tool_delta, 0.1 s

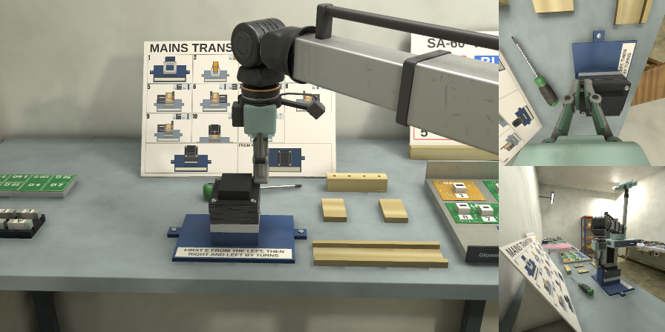R 14 402 858, 0 100 0, -6 0 -100, 7. Base. Camera 505, -1 41 91, 100 2 0

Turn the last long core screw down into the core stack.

R500501500500500512493 B500500500
